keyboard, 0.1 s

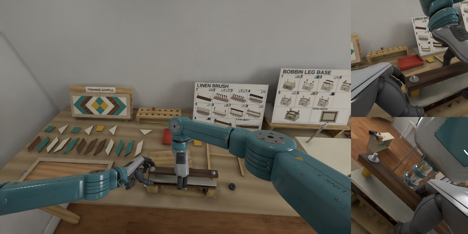R 28 565 255, 0 100 0, -5 0 -100, 50, tips 16 14 124, 21 79 126, 5 79 125. L -97 560 264, 57 82 -2, -5 0 -100, 33, tips 15 -14 124, 16 -78 126, 6 -45 63. Base. Camera 1425, 0 67 74, 100 0 0

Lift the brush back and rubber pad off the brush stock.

R> x15 L> x15
